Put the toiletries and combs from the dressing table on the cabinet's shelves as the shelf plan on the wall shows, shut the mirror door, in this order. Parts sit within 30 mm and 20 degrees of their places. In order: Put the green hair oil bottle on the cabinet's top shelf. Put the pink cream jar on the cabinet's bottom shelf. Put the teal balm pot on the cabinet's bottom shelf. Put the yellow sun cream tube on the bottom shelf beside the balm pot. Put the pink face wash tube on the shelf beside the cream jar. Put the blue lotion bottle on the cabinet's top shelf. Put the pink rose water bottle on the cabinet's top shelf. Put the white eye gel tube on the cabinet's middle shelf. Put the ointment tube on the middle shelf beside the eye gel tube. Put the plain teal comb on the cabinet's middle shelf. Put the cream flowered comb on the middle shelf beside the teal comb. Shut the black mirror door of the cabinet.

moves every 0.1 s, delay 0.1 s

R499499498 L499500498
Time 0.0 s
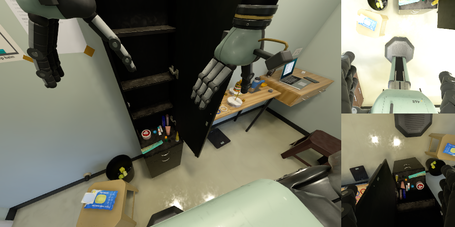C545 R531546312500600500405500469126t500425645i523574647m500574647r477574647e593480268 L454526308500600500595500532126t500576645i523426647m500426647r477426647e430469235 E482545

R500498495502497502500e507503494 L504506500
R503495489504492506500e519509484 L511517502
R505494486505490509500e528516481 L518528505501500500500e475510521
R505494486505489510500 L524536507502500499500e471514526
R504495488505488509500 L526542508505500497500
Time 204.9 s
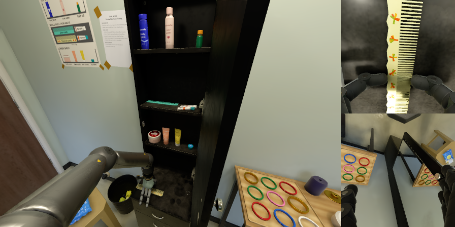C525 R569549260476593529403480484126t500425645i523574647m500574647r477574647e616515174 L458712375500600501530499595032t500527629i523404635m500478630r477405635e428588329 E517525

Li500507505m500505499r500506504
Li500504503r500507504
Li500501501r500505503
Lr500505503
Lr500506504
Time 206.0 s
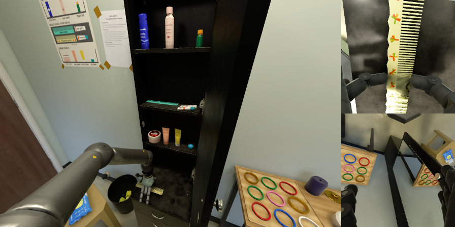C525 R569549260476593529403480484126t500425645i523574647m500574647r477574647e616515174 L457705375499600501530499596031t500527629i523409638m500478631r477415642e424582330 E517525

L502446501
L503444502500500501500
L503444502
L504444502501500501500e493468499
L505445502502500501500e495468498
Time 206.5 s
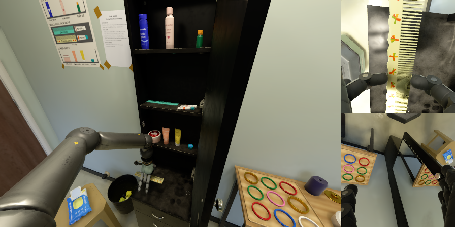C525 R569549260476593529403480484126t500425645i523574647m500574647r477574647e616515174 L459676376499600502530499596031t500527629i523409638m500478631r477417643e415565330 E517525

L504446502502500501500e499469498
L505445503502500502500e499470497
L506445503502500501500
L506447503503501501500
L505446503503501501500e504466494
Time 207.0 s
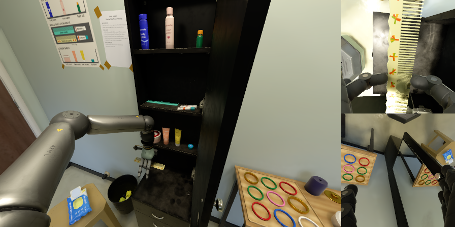C525 R569549260476593529403480484126t500425645i523574647m500574647r477574647e616515174 L462646378497600506530495595031t500527629i523409638m500478631r477417643e413548328 E517525

L505445503503500500500e504464492
L505445503504501500500e504464490
L505446502504501500500e504465488
L505444503505501499500e503467487
L505445503505501498500e503467485
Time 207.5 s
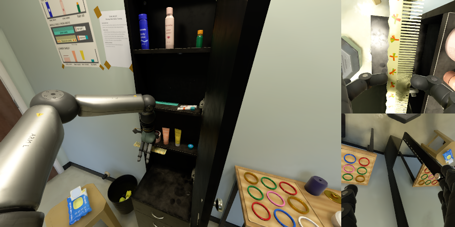C525 R569549260476593529403480484126t500425645i523574647m500574647r477574647e616515174 L465617380498599513531488594031t500527629i523409638m500478631r477417643e413530323 E517525

L504445503505501497500e502469484
L505445503505501497500e503470482
L505445503505501497500e504471482
L506445504505502496500e504475484
L505447506505502496500
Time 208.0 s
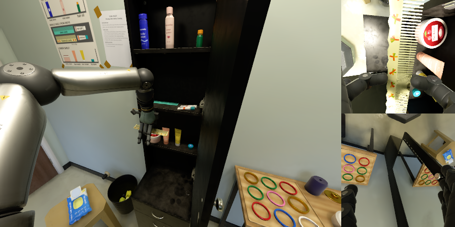C525 R569549260477593529403480484126t500425645i523574647m500574647r477574647e616515174 L468587382503597523532477592031t500527629i523409638m500478631r477417643e414512314 E517525

L506447510505501496500
L509451517505501496500
L511457525504501497500e531485496
L511471534503501498500e541492502
L512485539503500498500
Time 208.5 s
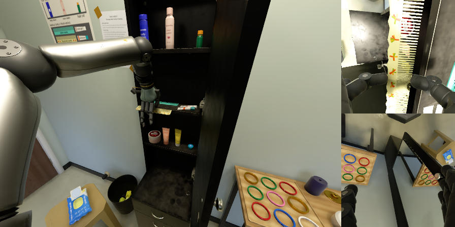C525 R569549260477593529403481484126t500425645i523574647m500574647r477574647e616515174 L473561391511595531532468589031t500527629i523409638m500478631r477417643e422503309 E517525

L511498539
L508504533501500499500
L505508523
L502509513
L500505505
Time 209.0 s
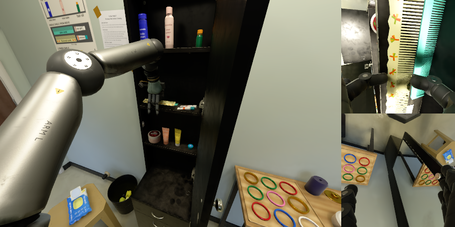C525 R569549260476593529403480484126t500425645i523574647m500574647r477574647e615515173 L478559409513594532532465588031t500527629i523409638m500478631r477417643e444508315 E517525

L499502500501500500500
hold
hold
L499499499
L498499497
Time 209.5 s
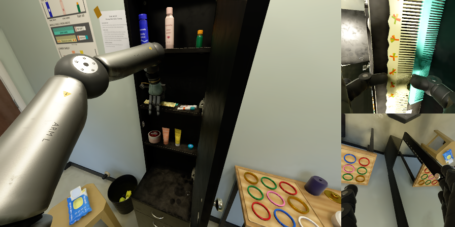C525 R569549260476593529403480484126t500425645i523574647m500574647r477574647e616515174 L479561411513594533532465588031t500527629i523409638m500478631r477417643e445510316 E517525

L498500495
L497500494
L497500495
L497500495
L498501495
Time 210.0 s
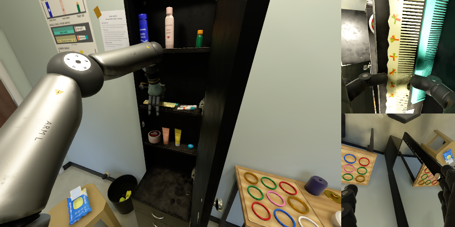C525 R569549260476593529403480484126t500425645i523574647m500574647r477574647e616515174 L478561409513593533532464588031t500527629i523409638m500478631r477417643e442509316 E517525

L498502496
L498502498
L499503499
L499505499
L499506499
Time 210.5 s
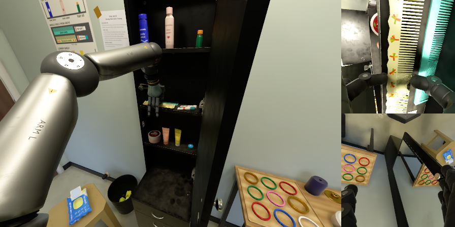C525 R569549260476593529403480484126t500425645i523574647m500574647r477574647e616515174 L478562408513593533532465588031t500527629i523409638m500478631r477417643e439509316 E517525

L499499499
hold
hold
hold
hold
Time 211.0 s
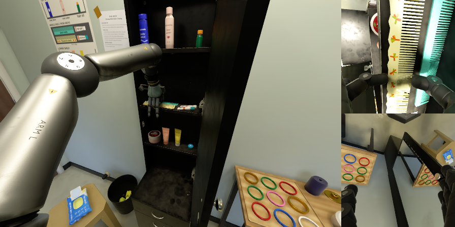C525 R569549260476593529403480484126t500425645i523574647m500574647r477574647e616515174 L478563408513594533532465588031t500527629i523409638m500478630r477417643e439509316 E517525

hold
R506505508502497502500t500501500i500499500m500499500r500499500 Lm500505498r500501500
R514511518505495504500t500504500i500496500m500496500r500496500 Lt500498499m500502499
R516517526508492507500t500508500i500492500m500492500r500492500 Lt500501500m500499500r500499500
R513520528510490508500t500510500i500490500m500490500r500490500 Lr500499500
R505521527511489508500t500510500i500490500m500490500r500490500 Lt500502500m500499500
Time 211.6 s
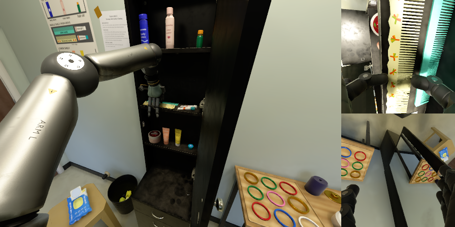C525 R574554267468589533406476475123t500429645i523569647m500569647r477569647e622522178 L478563408513593533532465588031t500527629i523409638m500478630r477417643e439509316 E517525

R496521524511489508500t500508499i500490499m500490499r500490499 L498497497t500502500m500498500
R489521520511489509500t500507499i500489499m500489499r500489499 L495488492t500503500m500496500
R486520517511489509500t500506500i500489500m500489500r500489500 L491478486t500506500i500496497m500492500r500493496
R485519515511489509500t500507500i500489500m500489500r500489500 L486475474i500493495m500492500r500488492
R484518514511489509500t500507500i500489500m500489500r500489500 L481478463t500503500i500491493r500488492
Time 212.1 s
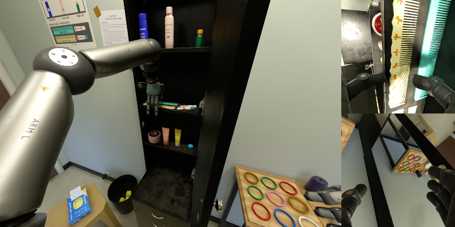C525 R571565280447574540419468451095t500441645i523553646m500553646r477553646e634546186 L476558405513593533532464588038t500530629i523408638m500474630r477415642e437506313 E517525

R482518513511489509500t500509500i500489500m500489500r500489500 L474488457i500495496r500490492
R481517512510489508500t500509500i500488500m500488500r500488500 L470501457499499499500i500496496r500491493
R481517513510489508500t500510500i500488500m500488500r500488500 L465515465498498498500i500496496
R481517513511489508500t500510500i500488500m500488500r500488500e499526507 L462524474498498497500r500496496
R481518514511489509500t500510500i500488500m500488500r500488500e499520506 L460530481497499496500i500496496
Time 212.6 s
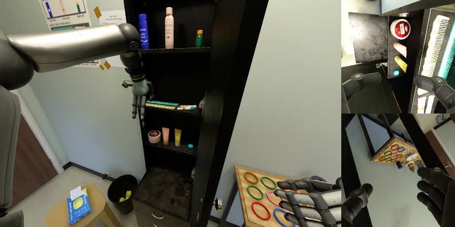C525 R562574288427556539438468429068t500451645i523536647m500536647r477536647e637569196 L463555386514593533531464588047t500533629i523402633m500469630r477399631e410503304 E517525

R481517514510489509500t500510500i500488500m500488500r500488500 L460532486497498496500r500499499
R480516514510489509500t500510500i500488500m500488500r500488500 L460533489497498495500r500496496e460526490
R479516516511489509500t500511500i500488500m500488500r500488500 L460534491497498495500r500496496
R478516518511489509500t500512500i500495500m500495500r500495500 L460535493497497495500
R476517521510489509500t500513500i500495500m500495500r500495500 L460535494497497495500i500494494r500498498
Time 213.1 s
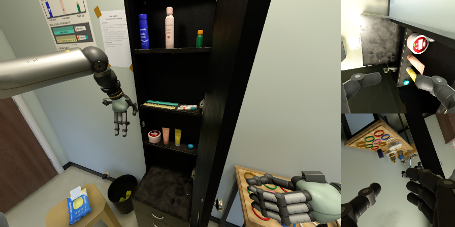C525 R551583296411535530460475412037t500464645i523519647m500519647r477519647e637581202 L442573378520593530525466591047t500533629i523402633m500469630r477400631e385517298 E517525

R473515524510490508500t500513500 L460535494497497495500
R472512526509491507500t500513499 L460535494497497495500i500496496r500498498
R474507524506493505500t500505498i500496499m500496499r500496499 L462534494498498496500i500496496
R479503522504496503500t500515494i500491497m500491497r500491497 L464532494498498496500
R484500518t500502500i500499500m500499500r500499500 L469527494498498497500i500496496
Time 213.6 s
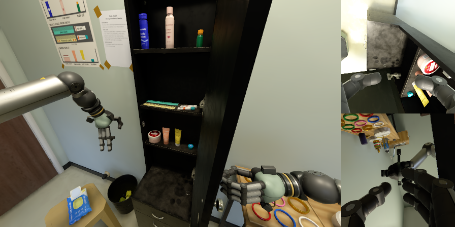C525 R536589309403517517481486403016t500481645i523514647m500514647r477514647e630599225 L422592375528592526517469593047t500533629i523402633m500469630r477402633e370536291 E517525

R489499513t500504499i500499500m500499500r500499500 L473523494499498498500r500497498e489527493
R495499506t500510496i500496498m500496498r500496498 L479518495499499499500
Rt500499502i500503501m500503501r500503501 L483515496r500496496
L492507498500500500500i500496496r500497497
hold
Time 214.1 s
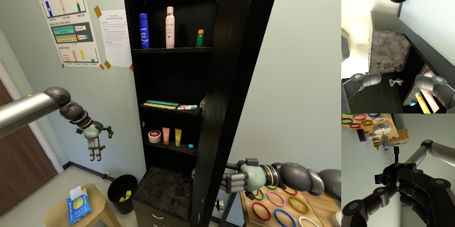C525 R531589315403516516482488402001t500490642i523509645m500509645r477509645e627602234 L408605373531592524513471595047t500533629i523402633m500469630r477400631e364549286 E517525

hold
hold
Rt500499500 Li500496496
hold
R501499498 L501498498
R502499498
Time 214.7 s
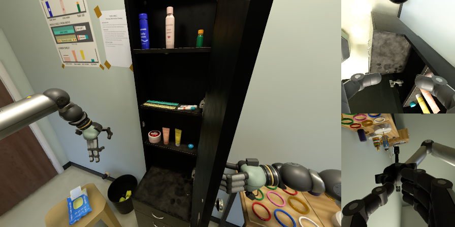C525 R531589315403516516482488402011t500485645i523513647m500513647r477513647e627602234 L407606373531592524513471595047t500533629i523402633m500469630r477398629e364549286 E517525

Li500496496
L501498499
R501500499
hold
E500492
L501499498i500496496 E500473
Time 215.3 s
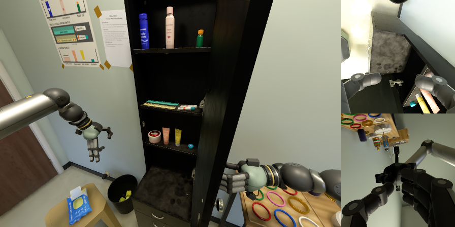C525 R531589315403516516482488402011t500484645i523513647m500513647r477513647e627602233 L407605373531592524513471595047t500533629i523403634m500469630r477398629e364549286 E517525

E500452
E500445
E500458
Li500496497
hold
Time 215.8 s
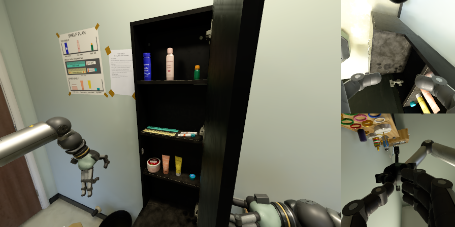C513 R531595315403516516482488402011t500484645i523513647m500513647r477513647e627607233 L407611373531592524513471595047t500533629i523403634m500469630r477398629e364554286 E517513

hold
Li500496496
hold
Li500496497
R499499499
R488498501501502499500
R474498503502504498500 Li500499499
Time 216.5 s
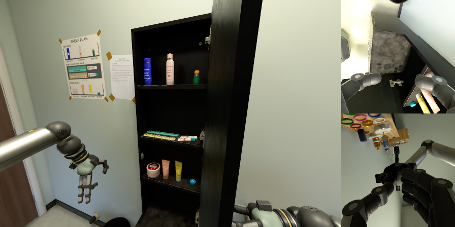C512 R531595315403516516482488402011t500484645i523513647m500513647r477513647e627608234 L407611373531592524513471595047t500533629i523399630m500469630r477398629e364555286 E517511

R467498505502506497500
R466498506503508496500r500502501
R465498508504510495500r500503501
R463499510504511495500r500503501
R461499515504512495500
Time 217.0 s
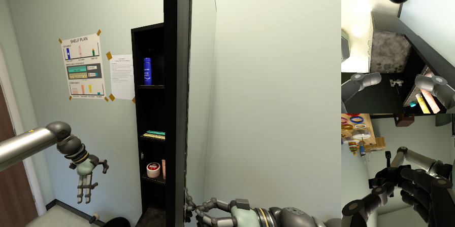C512 R516595319406521529469495405011t500485645i523513647m500513647r477513646e622612240 L407611373531592524513471595047t500533629i523398629m500469630r477398629e364555286 E517511

R460499519505512494500r500501500
R460499522505512493500r500499500
R462499524505513493500r500499500
R465499526505513493500
R468499528505513494500
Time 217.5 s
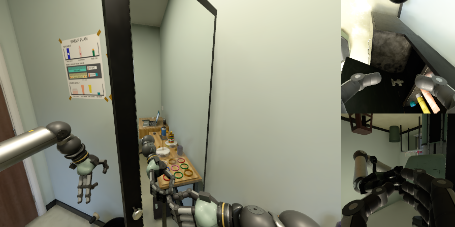C512 R495595330418527551449507414011t500485645i523513647m500513647r477514647e608615258 L407611373531592524513471595047t500533629i523398629m500469630r477398629e364555286 E517511

R471499531506513494500
R474500533506513493500t500499501
R476499535505513493500
R479500536505513494500t500498501
R483500536505512494500
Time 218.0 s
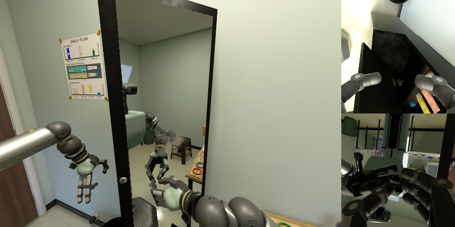C512 R480594348436529571432522430011t500485645i523513647m500513647r477514647e589615275 L408611373531592524513471595047t500533629i523398629m500469630r477398629e364555286 E517511

R487500536505512494500
R490498534505511494500
R493498532504510495500
R495498530504509496500
R497499528504509496500t500499500
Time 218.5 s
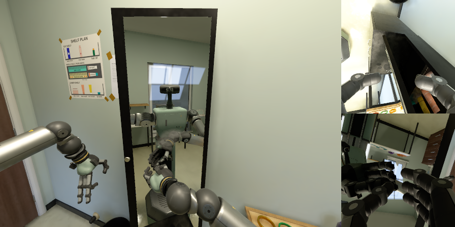C512 R473594368455528585422535448011t500485645i523513647m500513647r477514647e576609284 L408611372531592524513471595047t500533629i523398629m500469630r477398629e364555286 E517511

R499499525504508496500
R501498522503507497500
R501498520503506497500
R501499517503505497500
R502499514502505498500
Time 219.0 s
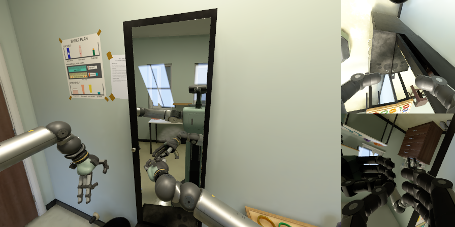C512 R472594382470525592419544462011t500485645i523513647m500513647r477514647e570599290 L408611372531592524513471595047t500533629i523398629m500469630r477398629e364555286 E517511

R502499511501504499500
R502499509501503499500
R502499506501502499500
R502498503
Rt500498501
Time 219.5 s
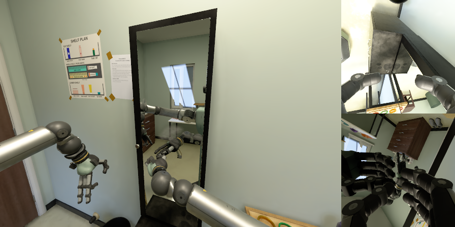C512 R473594389477523594418547468010t500486644i523513647m500513647r477514647e566595292 L408611372531592524513471595047t500533629i523398629m500469630r477398629e364555286 E517511

hold
Rt500496502
hold
R502500502t500495502
R503500505
R504500507t500494503
R504500508t500492503
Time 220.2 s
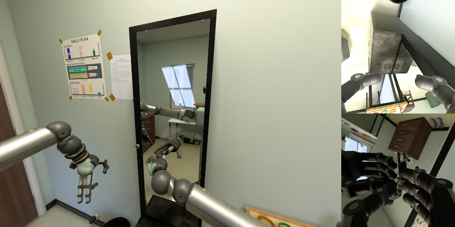C511 R473594390477523595418547469007t500489643i523513647m500513647r477514647e566595293 L408611373531592524513470595047t500533629i523398629m500469630r477398629e364555287 E517511

R504501510t500490504
R500500499t500488505
R500501498t500486506
Rt500486505
hold
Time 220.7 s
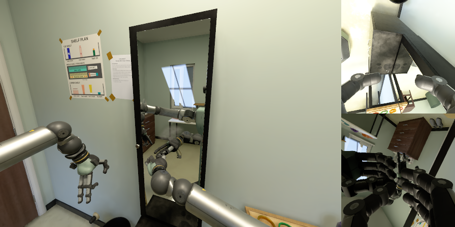C512 R472594389477523594418547468008t500487644i523513647m500513647r477514647e566595293 L408612373531592524513471595047t500533629i523398629m500469630r477398629e365555286 E517511

R504499502t500487504
Rt500487504
R503500496t500484504i500503500m500503500r500502500
R501502484t500479503i500506500m500506500r500506500
R498505470t500476502i500509500m500509500r500509500
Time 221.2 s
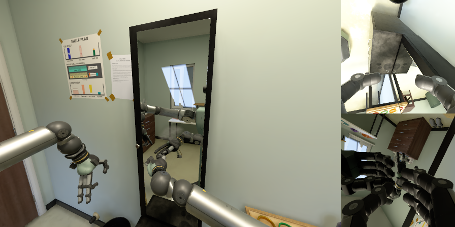C512 R472594388477523594418547468016t500481646i523515647m500515647r477514647e566595293 L408612372531592524513471595047t500533629i523398629m500469630r477398629e365555286 E517511

R493507456t500484499i500511500m500511500r500511500
R491507449501500500500t500495498i500512500m500512500r500512500
R490507448t500499498i500512500m500512500r500512500
R491507451t500497498i500512500m500512500r500512500
R492506457t500496499i500510500m500510500r500510500
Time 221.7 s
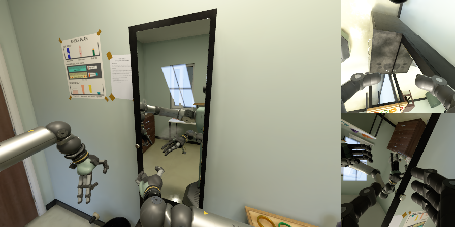C512 R468599364477523595418547469048t500464646i523530647m500530647r477530647e571595292 L408611372531592524513471595047t500533629i523398629m500469630r477398629e364555286 E517511

R494505465i500506500m500506500r500506500
R495503471
R497502479
R499501489
hold
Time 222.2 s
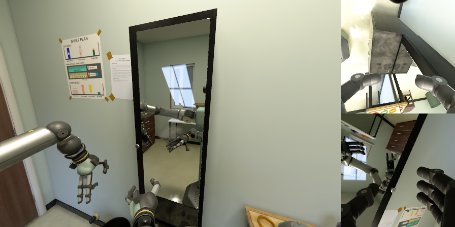C512 R466602349477523595418547469059t500461645i523537647m500537647r477537647e570589294 L408611372531592524513471595047t500533629i523398629m500469630r477398629e364555286 E517511

hold
hold
R500498499
hold
hold
hold
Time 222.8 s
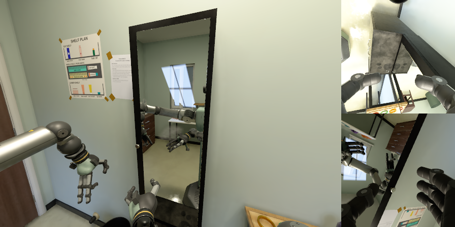C512 R466602349477523595418547469059t500461645i523537647m500537647r477537647e570589294 L408611372531592524513471595047t500533629i523398629m500469630r477398629e364555286 E517511

hold
hold
hold
hold
hold
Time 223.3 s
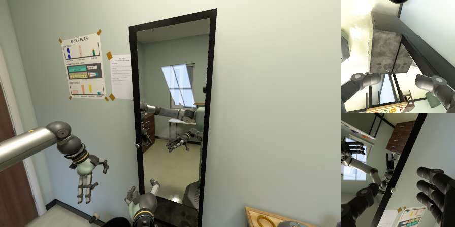C512 R466602349477523595418547469059t500461645i523537647m500537647r477537647e570589294 L408611372531592524513471595047t500533629i523398629m500469630r477398629e364555286 E517511

hold
hold
hold
hold
hold
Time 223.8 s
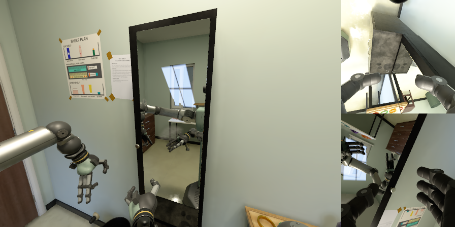C512 R466602349477523595418547469059t500461645i523537647m500537647r477537647e570589294 L408611372531592524513471595047t500533629i523398629m500469630r477398629e364555286 E517511

done
